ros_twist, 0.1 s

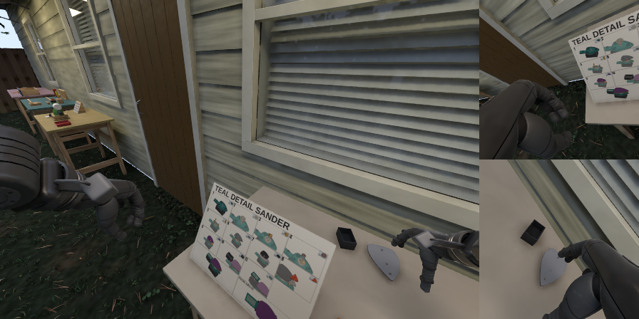R 398 -440 162, 1 0 -100, 98 -22 1, 96, tips 15 -11 123, 24 105 124, 7 106 126, -10 41 66, -22 39 59. L 370 221 324, 0 0 -100, -98 18 0, 19, tips 15 -30 124, 24 -63 125, 7 -64 125, -10 -41 66, -21 -39 60. Base. Camera 102 -2 615, 89 -1 -46, -1 -100 0

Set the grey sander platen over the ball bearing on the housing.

right_twist: {linear: {x: 0.070, y: -0.034, z: -0.028}, angular: {x: -0.07, y: 0.01, z: -0.68}}
right_gripper: {position: 0.096}
right_thumb: {thumb_x: 0.000, thumb_y: 0.000, thumb_z: 0.000}
right_index: {index_x: 0.000, index_y: 0.000, index_z: 0.000}
right_middle: {middle_x: 0.000, middle_y: 0.000, middle_z: 0.000}
right_ring: {ring_x: 0.000, ring_y: 0.000, ring_z: 0.000}
right_little: {little_x: 0.000, little_y: 0.000, little_z: 0.000}
left_twist: {linear: {x: 0.000, y: 0.000, z: 0.000}, angular: {x: 0.00, y: 0.00, z: 0.00}}
left_gripper: {position: 0.019}
left_thumb: {thumb_x: 0.000, thumb_y: 0.000, thumb_z: 0.000}
left_index: {index_x: 0.000, index_y: 0.000, index_z: 0.000}
left_middle: {middle_x: 0.000, middle_y: 0.000, middle_z: 0.000}
left_ring: {ring_x: 0.000, ring_y: 0.000, ring_z: 0.000}
left_little: {little_x: 0.000, little_y: 0.000, little_z: 0.000}
cmd_vel: {linear: {x: 0.000, y: 0.000}, angular: {z: 0.00}}
